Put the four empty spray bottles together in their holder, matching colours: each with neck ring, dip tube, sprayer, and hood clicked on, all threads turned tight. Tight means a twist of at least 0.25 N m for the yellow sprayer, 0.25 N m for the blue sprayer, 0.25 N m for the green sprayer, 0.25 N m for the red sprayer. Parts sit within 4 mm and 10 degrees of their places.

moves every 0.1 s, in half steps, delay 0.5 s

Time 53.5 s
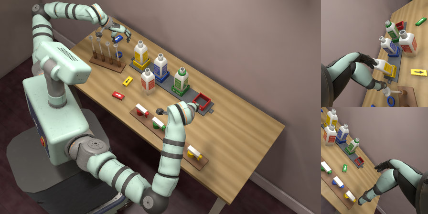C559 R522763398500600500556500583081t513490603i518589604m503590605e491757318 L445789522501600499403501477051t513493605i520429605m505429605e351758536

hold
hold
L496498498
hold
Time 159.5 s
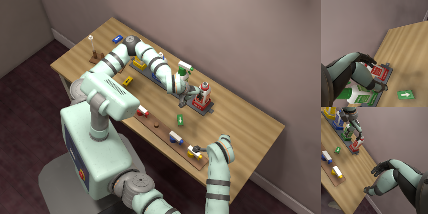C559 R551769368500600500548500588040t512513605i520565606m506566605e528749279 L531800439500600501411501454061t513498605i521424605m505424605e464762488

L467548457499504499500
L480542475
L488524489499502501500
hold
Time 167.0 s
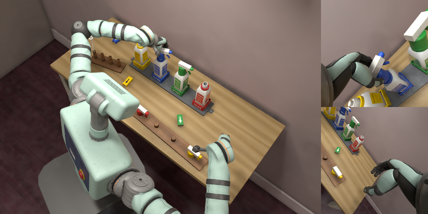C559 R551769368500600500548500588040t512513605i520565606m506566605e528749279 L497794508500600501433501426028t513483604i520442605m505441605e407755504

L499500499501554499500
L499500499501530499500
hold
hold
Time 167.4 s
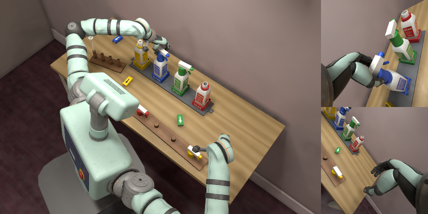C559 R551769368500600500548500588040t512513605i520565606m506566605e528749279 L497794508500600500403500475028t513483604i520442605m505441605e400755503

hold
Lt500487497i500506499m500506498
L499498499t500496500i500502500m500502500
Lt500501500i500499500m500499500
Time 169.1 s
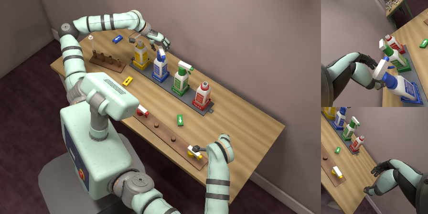C559 R551769369500600500548500588040t512513605i520565606m506566605e528749279 L496787508523597496404523515045t513490605i520432605m505432605e392754501

L559494434503490500500
L516492407503490500500
L468494416501490499500
L435496445499490499500
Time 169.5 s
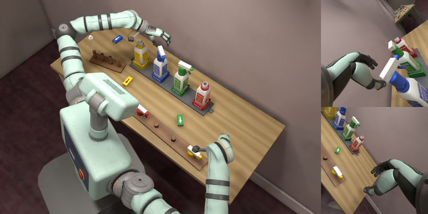C559 R550769368500600500548500588040t512513605i520565606m506566605e528749279 L500785515537593495408538512045t513490605i520432605m505432605e393756501

L423500489499490501500
L424500526500492500500
L446500556500492500500t500503500
L474500579499490501500
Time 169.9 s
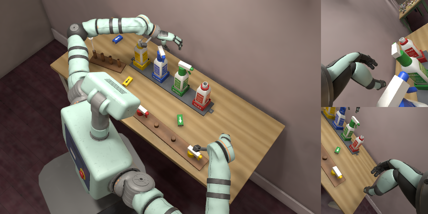C559 R551769369500600500548500588040t512513605i520565606m506566605e528749279 L512786505537593498407537505045t513490605i520432605m505432605e400758504

L513500580499490501500t498503500
L547500565500492500500
L570498534503490500500t498499500e569544538
L579498499503490500500t498497500
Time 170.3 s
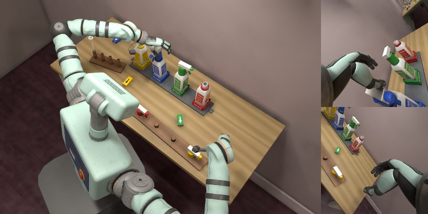C559 R551769368500600500548500588040t512513605i520565606m506566605e528749279 L497786501538592501408538498043t514488605i520432605m505432605e386748496

L567496458501490499500t498496500
L542494430501490499500t500497500
L505492418501490499500t503497500
L468494422500490497500t504497500
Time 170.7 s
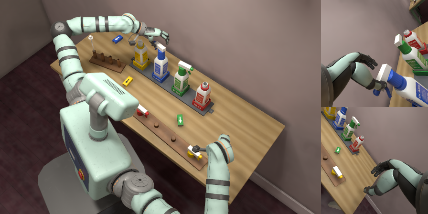C559 R550769369500600500548500588040t512513605i520565606m506566605e528749279 L498786516537593502408537491048t514493605i520432605m505432605e389752499

L438498448499490499500
L419500481500490500500
L422500521500490500500t502504500
L438500553499492501500t500503500
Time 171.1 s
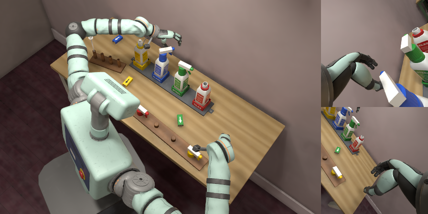C559 R551769369500600500548500588040t512513605i520565606m506566605e528749279 L512786511536593506408537485047t509491604i520432605m505432605e401756503

L472500576499492501500
L508498581500490500500
L545500565500490500500t497501500
L569500541500490500500
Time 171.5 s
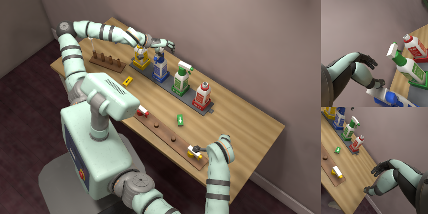C559 R551769368500600500548500588040t512513605i520565606m506566605e528749279 L501786500537593509410538478042t513487604i520432605m505432605e390750499

L576498501500490500500
L570496464503490500500t499497500
L543494434504490499500t500498500
L517490423500490500500t503497501e532502506
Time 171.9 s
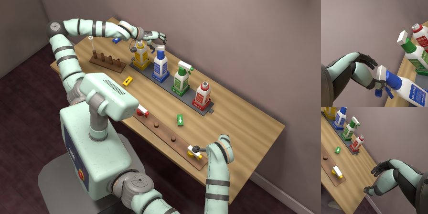C559 R550769368500600500548500588040t512513605i520565606m506566605e528749279 L494786514536593511412538471047t515492604i520432605m505432605e385748496

L507478459495494512500t504498501
L505468503489498526500t503499500
L481478509484500530500t502501500
L452496497486500529500
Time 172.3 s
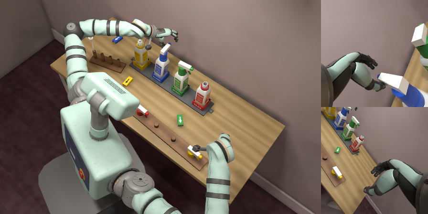C559 R551769369500600500548500588040t512513605i520565606m506566605e528749279 L510787517534593513414536465047t509492604i520432605m505432605e400757503

L437502492487500528500t500501500
L438502491489500526500
L462500494492500518500
hold
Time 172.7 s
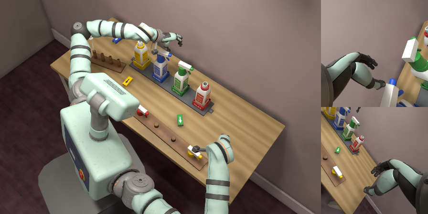C559 R551769368500600500548500588040t512513605i520565606m506566605e528749279 L512783509524596511412527460044t512489605i520432605m505432605e408756504

hold
L499498499
hold
hold
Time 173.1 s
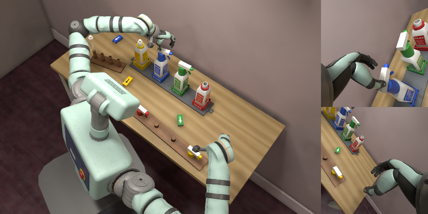C559 R551769369500600500548500588040t512513605i520565606m506566605e528749279 L500784507503600501409504458045t513490605i520432605m505432605e404752503

hold
hold
hold
hold
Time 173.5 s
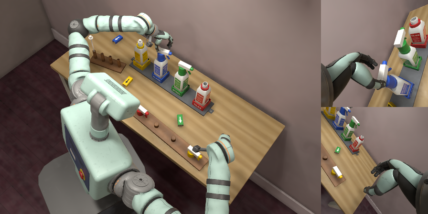C559 R551769369500600500548500588040t512513605i520565606m506566605e528749279 L499784507500600500409500458045t513490605i520432605m505432605e404752503

hold
L497508500500498500500
L497520500500496500500
L499524499
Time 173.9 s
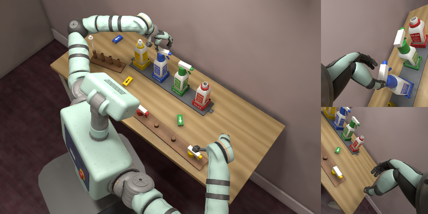C559 R551769369500600500548500588040t512513605i520565606m506566605e528749279 L499784507500600500409500458045t513490605i520432605m505432605e404752503

L499520499
L499512499500506500500
L499506499501512499500
L497500497501522499500
L496498496500532500500
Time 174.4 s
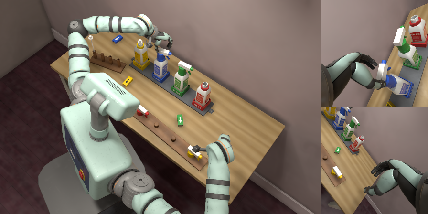C559 R551769369500600500548500588040t512513605i520565606m506566605e528749279 L499787507500600499410500457045t513490605i520432605m505432605e404753503

L496496496500534500500
L497496497500534500500
L497498497500536500500
L496496496500536500500
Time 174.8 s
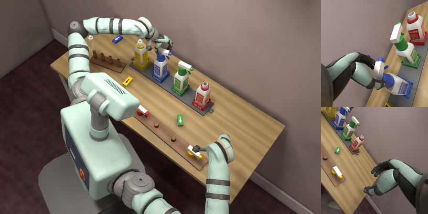C559 R551769369500600500548500588040t512513605i520565606m506566605e528749279 L499791507500600500408500461045t513490605i520432605m505432605e403754503

L496496496500536500500t498500500
L496498496500536500500
L496496496500536500500t496499499i501502500
L495496494500536500500
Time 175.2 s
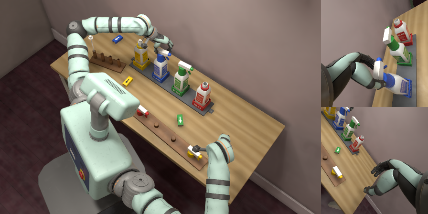C559 R551769369500600500548500588040t512513605i520565606m506566605e528749279 L499791507500600500401500485046t514490605i520431605m505432605e402754503

L495498494500536500500t494499499i502503500
L495496494500538500500t493499500
L495496494500538500500t491499500i503505500
L495496494500536500500t490499500
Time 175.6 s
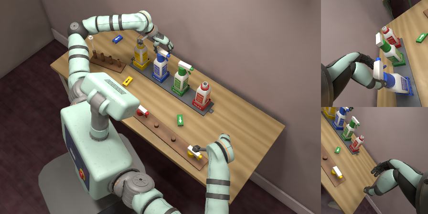C559 R551769369500600500548500588040t512513605i520565606m506566605e528749279 L498791506500600500401500512047t516490605i519430605m505432605e403756504

L495496494500524500500t487499499i504506500
Lt492494499i504503500m500502499
Lt493487499i504506500m500506499
Lt494481497i504509500m500508498
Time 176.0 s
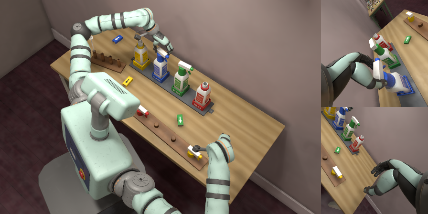C559 R551769369500600500548500588040t512513605i520565606m506566605e528749279 L498791506500600500407500537047t518490604i517429605m505432605e406758505

L495496494500504500500t494483498i503510500
L497496494500490500500t493490499i503509500m500501500e497492500
L500496494500474500500t492500500i503505500m501494501
L499496496500466500500t493506500i503502500m501490502
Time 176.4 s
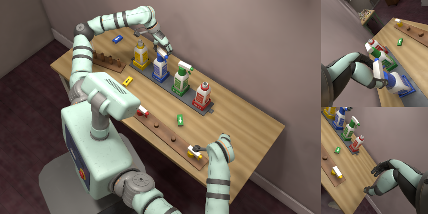C559 R551769369500600500548500588040t512513605i520565606m506566605e528749279 L498791506500600500413501550047t520490604i516429605m505432605e408760505

L500496497500464500500t494507500
L503492500500464500500t496506500i502501500
L501484501500464500500i503501500
L499468501500472500500t500501500i501500500
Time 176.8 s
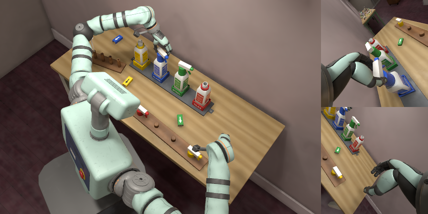C559 R551769369500600500548500588040t512513605i520565606m506566605e528749279 L498791506500600500411501546039t520485604i516427605m505439603e407759505

L493456501500480500500
L478456506500476500500t501499500
L461462511500468500500
L448476514500464500500
